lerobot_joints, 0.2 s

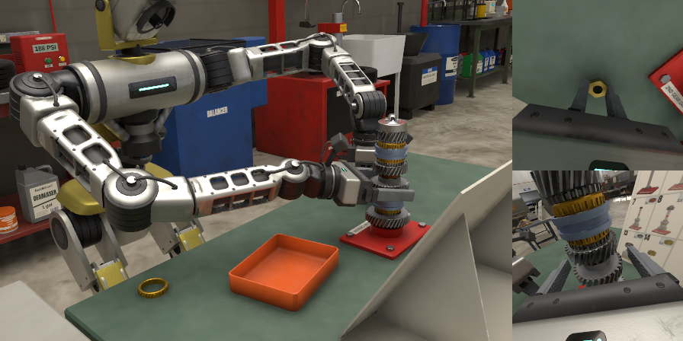R joints 61 -1 -79 71 -1 -17 -119, 554 229 872, 59 80 -15, 81 -59 0, 104. L joints 107 67 -124 103 -87 71 63, 416 353 782, 0 0 -100, 49 -87 0, 29. Torso joints 302. Base. Camera 991 -580 1217, -67 67 -33, 71 70 -4
{"right_j1.pos": 61.0, "right_j2.pos": -0.8, "right_j3.pos": -79.4, "right_j4.pos": 70.6, "right_j5.pos": -0.9, "right_j6.pos": -17.2, "right_j7.pos": -118.6, "right_grip.pos": 95, "left_j1.pos": 107.0, "left_j2.pos": 66.9, "left_j3.pos": -123.8, "left_j4.pos": 103.3, "left_j5.pos": -87.3, "left_j6.pos": 70.9, "left_j7.pos": 63.1, "left_grip.pos": 27, "t1.pos": 302.1, "forward.pos": 0.0, "left.pos": 0.0, "turn_left.pos": 0.0}

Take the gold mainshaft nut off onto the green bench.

{"right_j1.pos": 61.3, "right_j2.pos": -2.4, "right_j3.pos": -79.4, "right_j4.pos": 68.1, "right_j5.pos": -1.0, "right_j6.pos": -16.3, "right_j7.pos": -118.5, "right_grip.pos": 95, "left_j1.pos": 106.4, "left_j2.pos": 66.8, "left_j3.pos": -123.9, "left_j4.pos": 103.2, "left_j5.pos": -87.7, "left_j6.pos": 70.2, "left_j7.pos": 63.3, "left_grip.pos": 18, "t1.pos": 302.1, "forward.pos": -0.2, "left.pos": 0.1, "turn_left.pos": 0.0}
